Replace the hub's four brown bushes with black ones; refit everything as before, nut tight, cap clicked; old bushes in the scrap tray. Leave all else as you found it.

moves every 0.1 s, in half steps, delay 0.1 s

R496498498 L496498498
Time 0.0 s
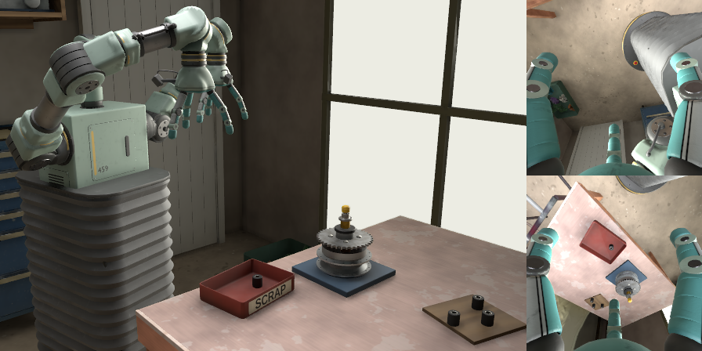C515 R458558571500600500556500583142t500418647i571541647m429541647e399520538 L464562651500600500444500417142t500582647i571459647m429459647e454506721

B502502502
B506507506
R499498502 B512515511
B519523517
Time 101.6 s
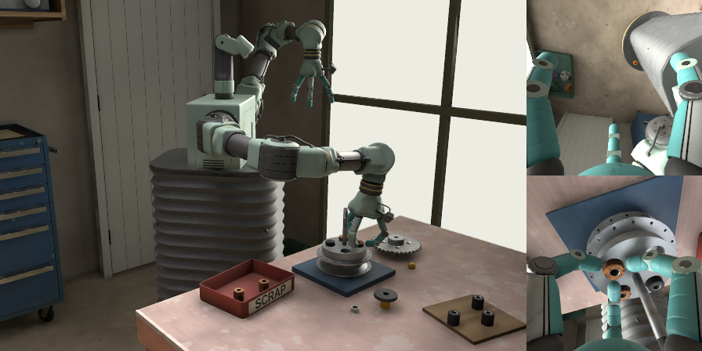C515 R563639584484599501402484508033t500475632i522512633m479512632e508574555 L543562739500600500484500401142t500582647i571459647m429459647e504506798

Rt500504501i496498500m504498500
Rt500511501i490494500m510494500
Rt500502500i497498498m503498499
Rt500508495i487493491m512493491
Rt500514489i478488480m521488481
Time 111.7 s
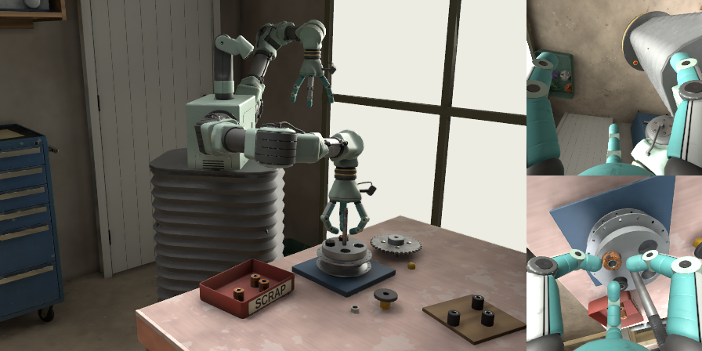C515 R554636594498599484492484402034t500475633i521513633m478512632e505566554 L543562739500600500484500401142t500582647i571459647m429459647e504506798

R497524501
R497514501
hold
hold
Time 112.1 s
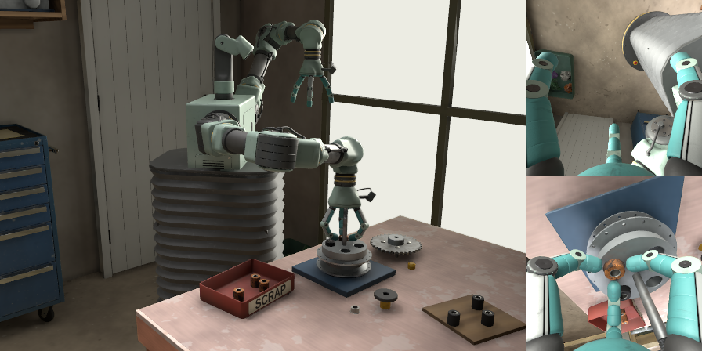C515 R554639594499599484492484402033t500476632i521513633m478512632e506568555 L543562739500600500484500401142t500582647i571459647m429459647e504506798

Rt500504501i496498500m504498500
Rt500511501i490494500m510495500
Rt500506501i495497500m506497500
Rt500504498i492495494m508496495
Rt500510492i482490484m517490485
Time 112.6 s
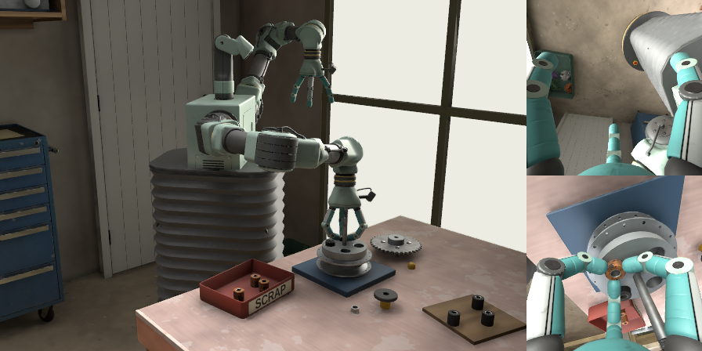C515 R554639594499599484492484402021t500483632i517510634m483510633e506568554 L543562739500600500484500401142t500582647i571459647m429459647e504506798

Rt500518485i474485473m525486474
Rt500520484i474485473m526485474
R498496499
R498490499i474484474
R498486499
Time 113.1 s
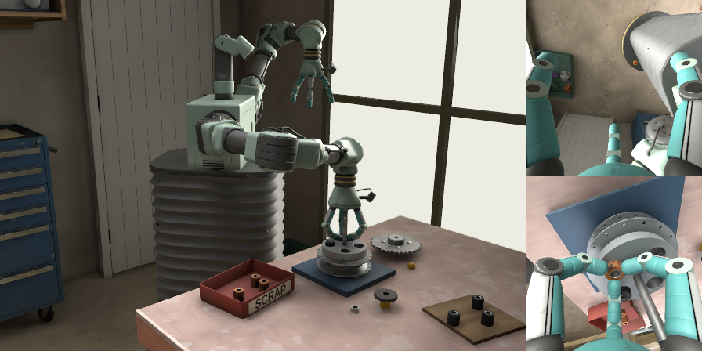C515 R554640594499599484492484402020t500483631i516510631m484509631e506568554 L543562739500600500484500401142t500582647i571459647m429459647e504506798

R498480499
R497474501
R499470502
R499466502
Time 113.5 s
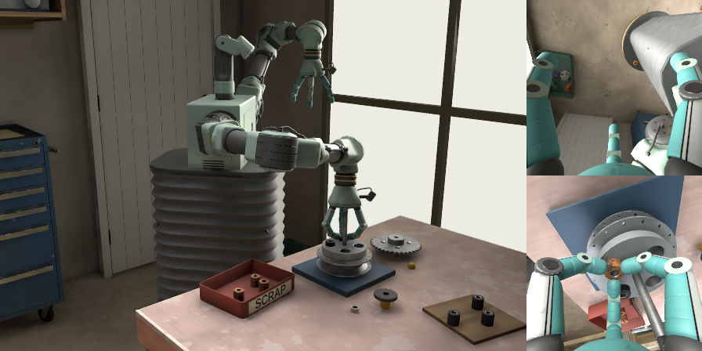C515 R554639594498599484493484402019t500482632i516509632m485508632e506568554 L543562739500600500484500401142t500582647i571459647m429459647e504506798

R499464502
R499454502
R499452502
R499446502
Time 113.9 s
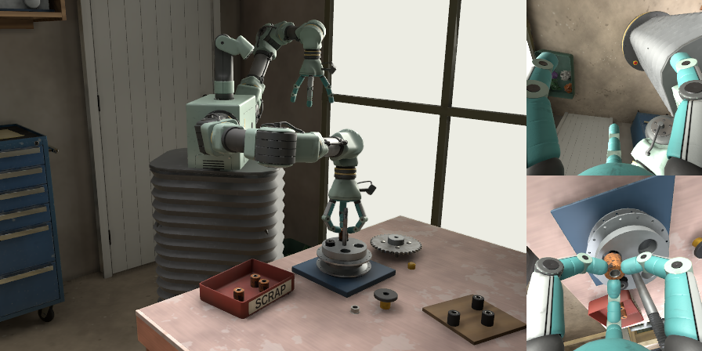C515 R554633594499599484492484402020t500482632i516509632m484509632e505565554 L543561739500600500484500401142t500582647i571459647m429459647e504506798

R498436499
R498412499502500501500t500520482
R495388498
R485374493
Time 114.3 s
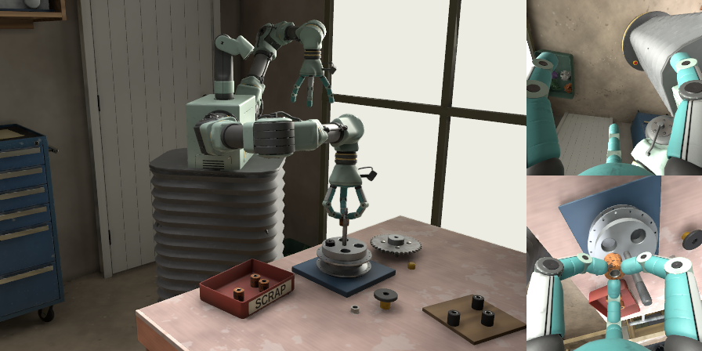C515 R554622594499599484492484402020t500482632i516509632m484509632e504559555 L543562739500600500484500401142t500582647i571459647m429459647e504506798

R469380486502500501500
R440428468
R412484451
R395532441502500501500
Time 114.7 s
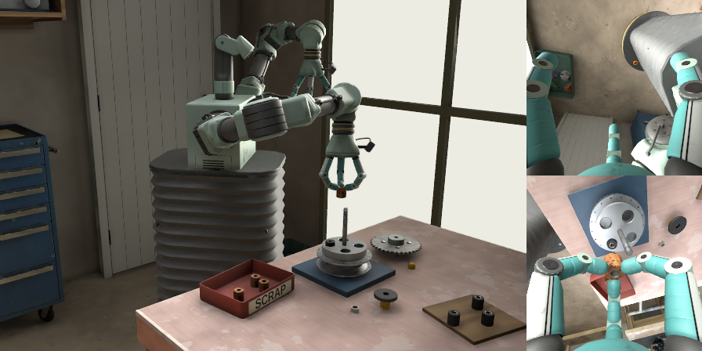C515 R549602591499599485492485401020t500483632i516509632m484509632e497549554 L543562739500600500484500401142t500582647i571459647m429459647e504506798

R391552440503500499500
R395560441
R396564444
R398564445502502501500
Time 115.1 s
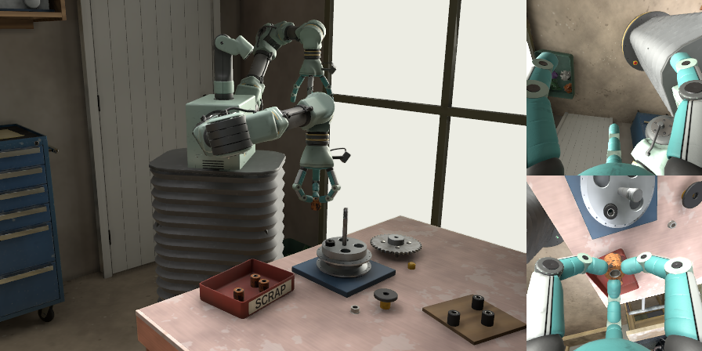C515 R531610581499599487492487401019t500483632i516509632m484509632e476558545 L543562739500600500484500401142t500582647i571459647m429459647e504506798

R396564444
R396564444502500501500
R396564444
R396564444502500501500
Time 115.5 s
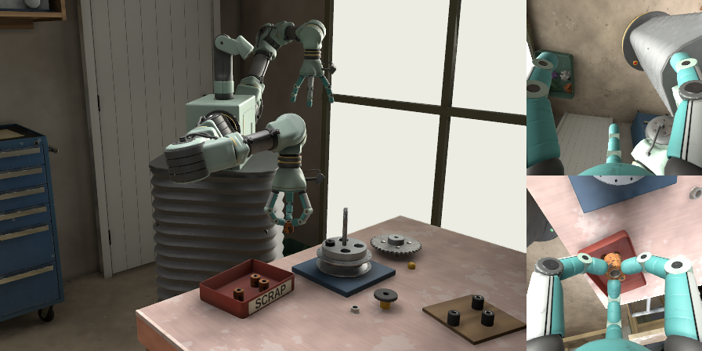C515 R513622570499599488492488401019t500483632i516509632m484509632e452573543 L543562739500600500484500401142t500582647i571459647m429459647e504506798

R398562445
R404564450e377560549
R413564454500500500500i474484475m525485474
R436562467
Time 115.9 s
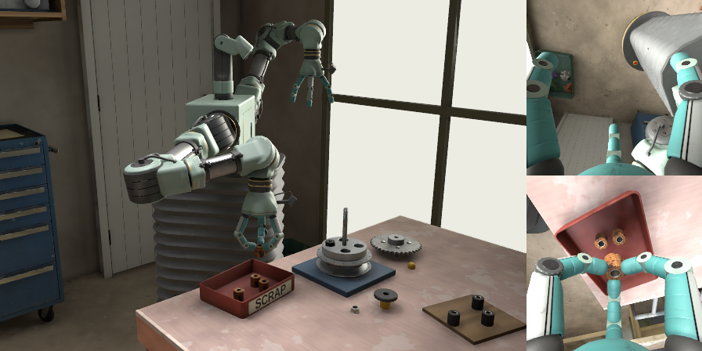C515 R494634560499599489492489401019t500483632i516509632m484509632e428586550 L542561739500600500484500401142t500582647i571459647m429459647e505506798

R455554477
R478534490
R491514496
R497502501500500500500
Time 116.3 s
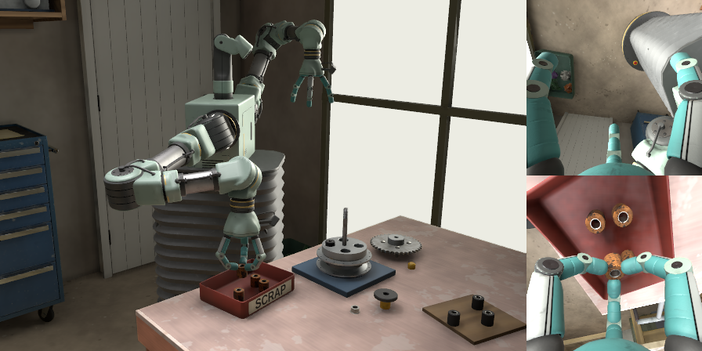C515 R485644555499599490492490401019t500483632i516509632m484509632e416591557 L543562739500600500484500401142t500582647i571459647m429459647e505506798

Rt500520481
hold
hold
hold
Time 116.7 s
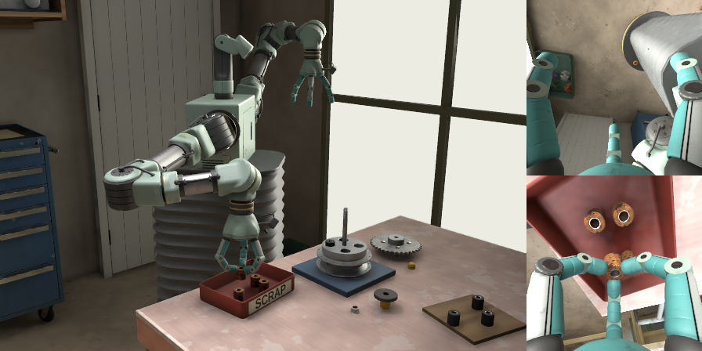C515 R485645555499599490492490401020t500483631i516509632m484509632e416592557 L543562739500600500484500401142t500582647i571459647m429459647e505506798

R499512502e499490497
R499528502e497484497
R499540502
R499540502
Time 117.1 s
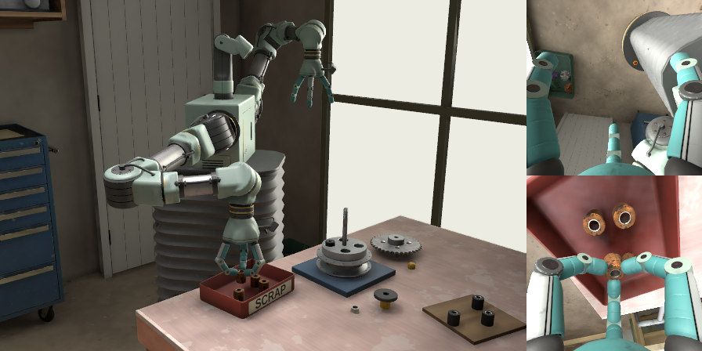C515 R485648555499599490492490401019t500483631i516509632m484509632e416590557 L543562739500600500484500401142t500582647i571459647m429459647e505506798

R499534502498500499500e503496497
R499526502t500516486i479487483m520487482e502492496
Rt500506496i492495495m508495495e502490496
R499504502t500499500i501500500m500500501
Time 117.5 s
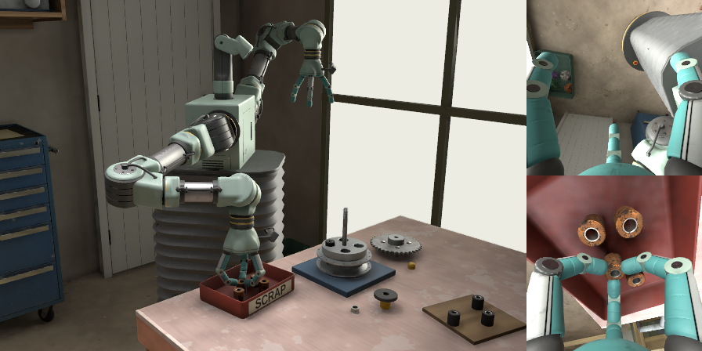C515 R485655555499599489492489401019t500482631i516509632m484509632e416589556 L543562739500600500484500401142t500582647i571459647m429459647e505506798

Rt500498500i502501500m498501500
Rt500497500i503502500m497502500
Rt500496500i503502500m496503500
Rt500496500i503502500m496503500
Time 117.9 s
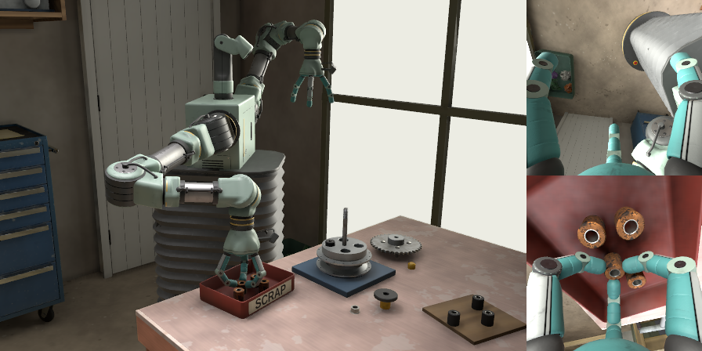C515 R485655555499599489492489401025t500480632i518510632m482510632e416589556 L543562739500600500484500401142t500582647i571459647m429459647e505506798

Ri502501500m498502500
Rt500499500
Rt500500501
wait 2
R497484501501500498500
R497468501
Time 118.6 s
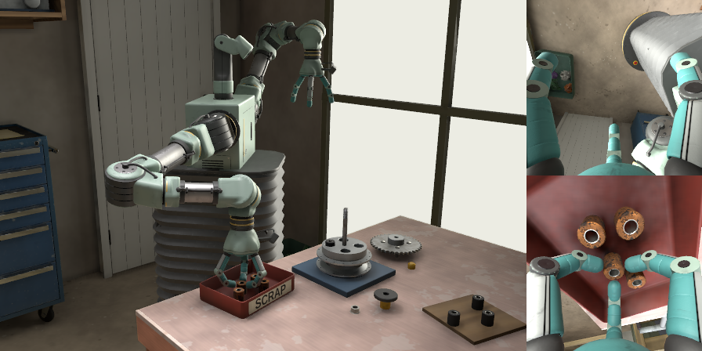C515 R485655555499599489492489401031t500477633i520511632m480512632e416589556 L543562739500600500484500401142t500582647i571459647m429459647e505506798

R499454502
R498448504
R499448502e503488497
R499452502e499490497
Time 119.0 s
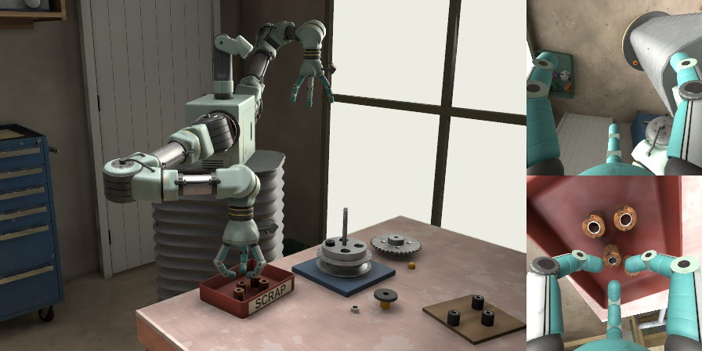C515 R485647555500599490492490401031t500477633i520511632m480512632e415587556 L543562739500600500484500401142t500582647i571459647m429459647e505506798

R499466502e501496498
hold
hold
hold
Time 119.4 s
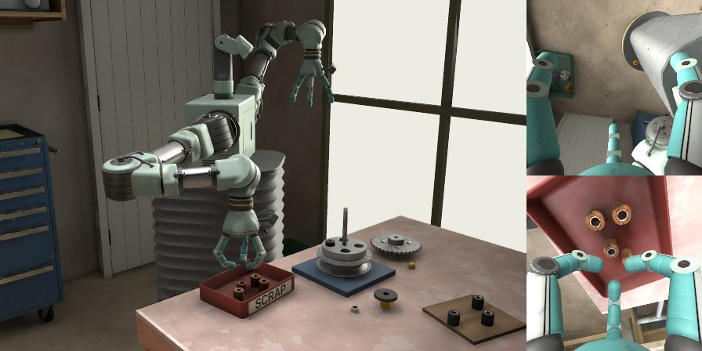C515 R485642555500599490492490401031t500477633i520511632m480512632e415585556 L543562739500600500484500401142t500582647i571459647m429459647e505506798

hold
B499498503
B497493511
B493486523
B490478536
B487470547
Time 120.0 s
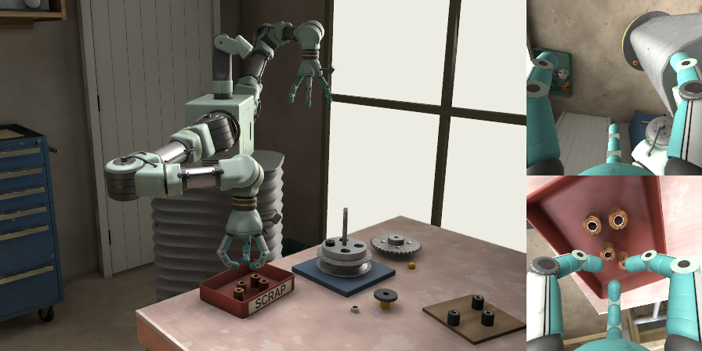C515 R488642554500599489495489401031t500477633i520511632m480512632e418586552 L540562740499600500487500401142t500582647i571459647m429459647e499506797

B485464557
B483459566
B482455572
B481453576
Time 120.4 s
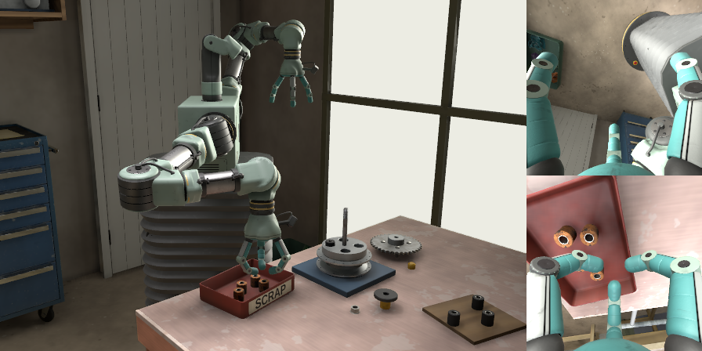C515 R501642546502599490511490401031t500477633i520511632m480512632e432586534 L522561738500600500503500400142t500582647i571459647m429459647e474506788

B481451578
B481451579
B481452577
B482455573
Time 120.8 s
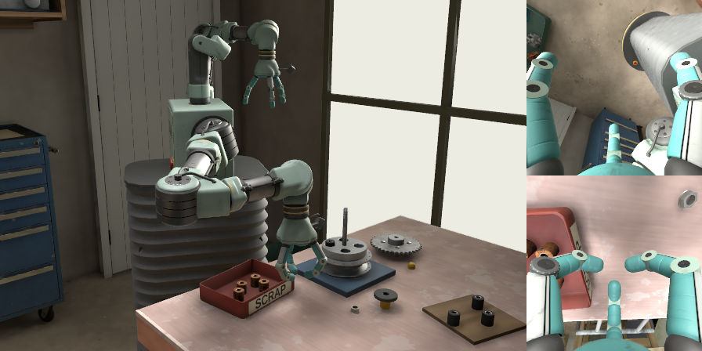C515 R522642540504599490533490406031t500477633i520511632m480512632e458585512 L499562731500600500525500403142t500582647i571459647m429459647e441506769

B483458567
B485464559
B487470549
B490477538
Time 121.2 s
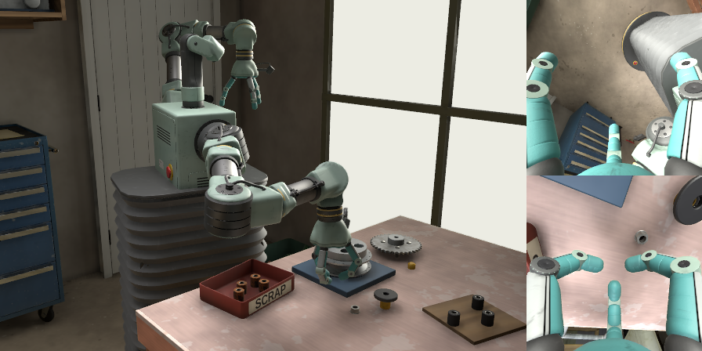C515 R541643538506599492551490415031t500477633i520511632m480512632e484585499 L481561720500600500544500410142t500582647i571459647m429459647e416506747

B493484526
B496492513
hold
hold
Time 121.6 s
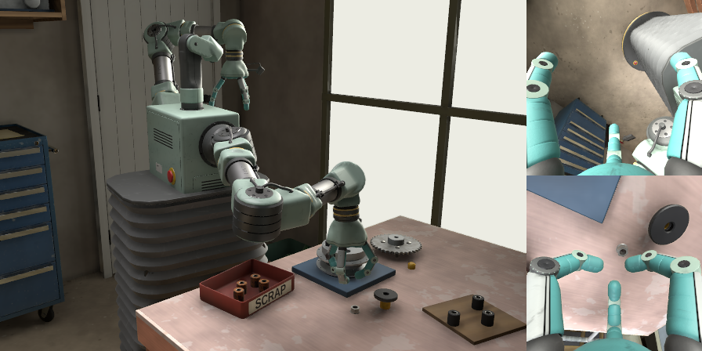C515 R549643538506599492558490419031t500477633i520511632m480512632e496585494 L474561715500600500552500414142t500582647i571459647m429459647e406506736

hold
hold
hold
R517482492t500497500i502502500m498501500
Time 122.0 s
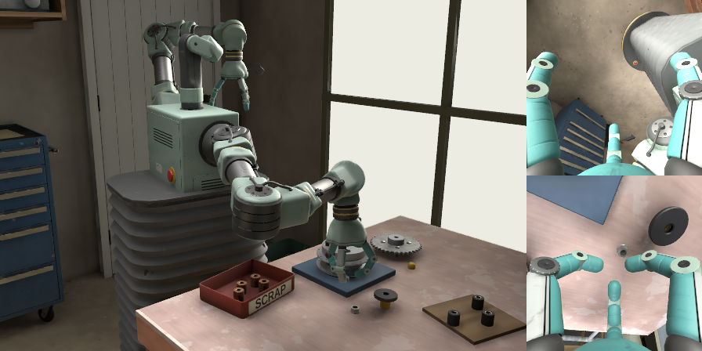C515 R549642539506599492558490419031t500477633i520511632m480512632e495585494 L474562716500600500552500414142t500582647i571459647m429459647e407506736

R538468489
R573466478498500499500
R601478471496500498500e568484515
R620490464
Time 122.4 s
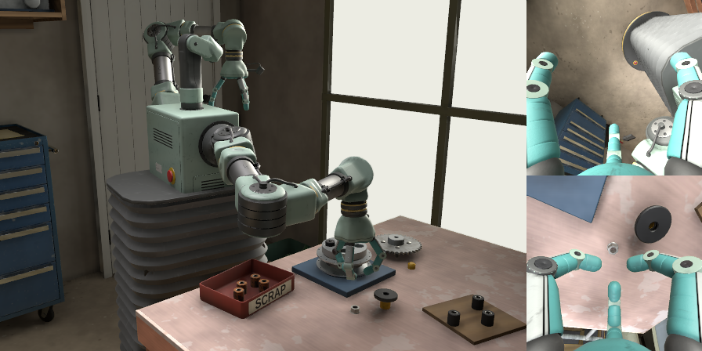C515 R555639537506599492558490419035t500474633i522513632m478513632e499583495 L474561716500600500551500414142t500582647i571459647m429459647e407506736

R626496460497500497500
R626498460
R624498460497500497500
R625498462
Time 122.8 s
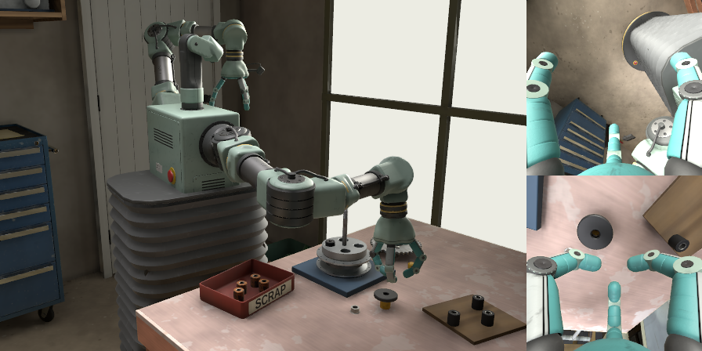C515 R578638530507599490558488419036t500474633i522513632m478513632e513580499 L474562716500600500552500414142t500582647i571459647m429459647e406506736

R626498460497500497500
R626498460497500497500
R624500460495500496500
R618506463
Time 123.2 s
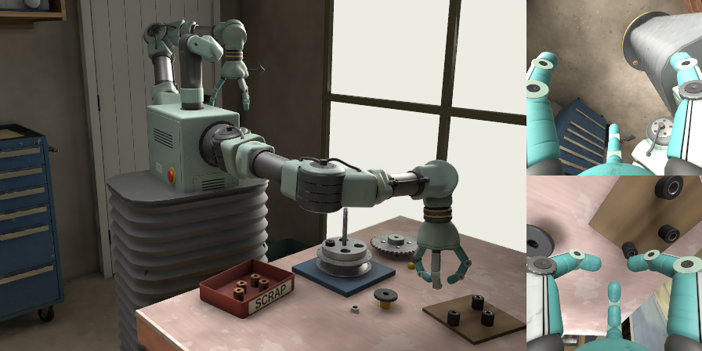C515 R601638523508599489558487419036t500474633i522513632m478513632e529575507 L474562716500600500552500414142t500582647i571459647m429459647e406506736

R608514466
R582526474497500497500e576494574
R554534483
R524526491
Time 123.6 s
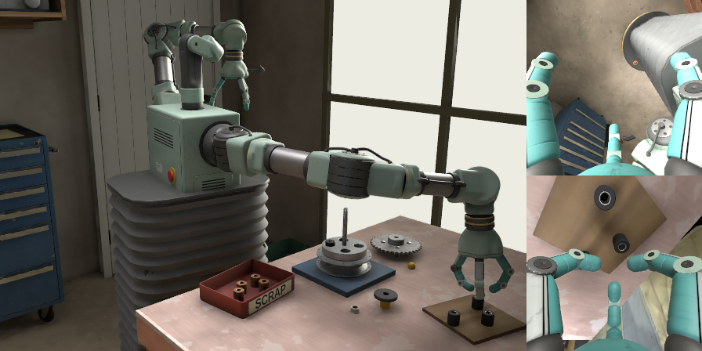C515 R621641516508599488558485420036t500474633i522513632m478513632e546573520 L474562716500600500552500414142t500582647i571459647m429459647e406506736

hold
R498500499
R497496501
hold
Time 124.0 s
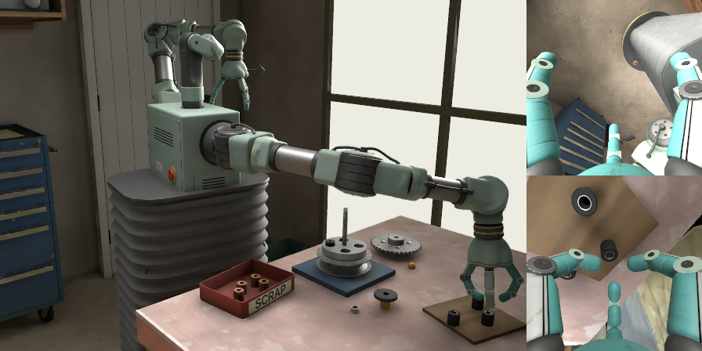C515 R624645515509599487558484420036t500474633i522513632m478513632e549573524 L474562716500600500552500414142t500582647i571459647m429459647e406506737

R499500502
R496514505
R495532506498500499500
R495540506
